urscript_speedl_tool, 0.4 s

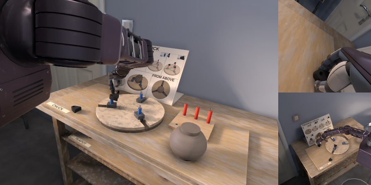R -122 373 869, 0 100 0, -58 0 82, 23, tips 13 19 104, 20 51 105, 5 56 105, -8 34 53, -18 33 48. Base. Camera 1239, 2 40 92, 100 -5 0

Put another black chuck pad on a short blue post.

speedl(in_tool([0.001, -0.002, -0.031, 0.00, 0.00, 0.00]), a=5)
rq_move(232)
set_thumb([0.000, 0.010, 0.000])
set_index([-0.001, -0.006, 0.000])
set_middle([0.000, -0.003, 0.000])
set_ring([0.000, 0.000, -0.003])
set_little([0.001, 0.000, -0.007])
set_base([0.000, 0.000, 0.000])
